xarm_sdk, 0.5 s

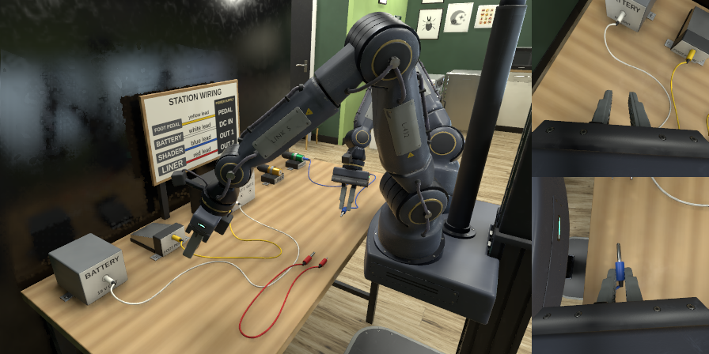R 285 -10 885, -7 45 -89, 99 16 0, 12. L 427 510 975, 43 20 -88, 42 -91 0, 24. Base. Camera -54 914 1398, 53 -75 -39, -82 -57 -1
right.set_servo_cartesian([285.0, -9.9, 885.0, 179.9, -27.3, 99.5])
right.set_gripper_position(96)
left.set_servo_cartesian([426.8, 510.2, 975.4, 179.9, -28.6, 24.7])
left.set_gripper_position(188)
base.move(0.0, 0.0, 0.0)

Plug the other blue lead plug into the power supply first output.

right.set_servo_cartesian([285.8, -10.7, 887.2, 180.1, -27.3, 99.2])
right.set_gripper_position(2)
left.set_servo_cartesian([426.9, 510.4, 975.4, 179.9, -28.6, 24.7])
base.move(0.2, 0.0, 0.0)
